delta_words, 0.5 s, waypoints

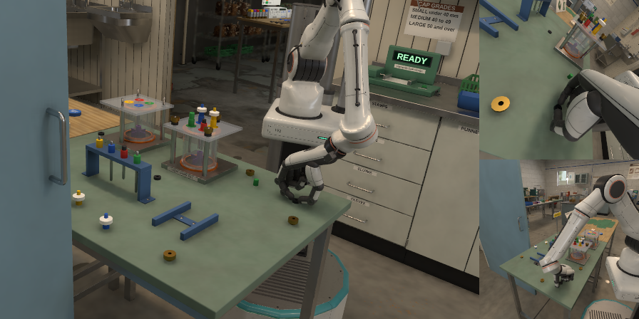R 230 610 1241, 1 100 1, -80 0 60, 4, tips 25 47 154, 26 83 156, 9 62 101, -14 57 90, -30 56 81. Base. Camera 611, 4 37 93, 99 -11 0

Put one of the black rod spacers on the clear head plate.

R up 14 close 4t500503500i500496499m500501493r500501493l500502495 B500500500
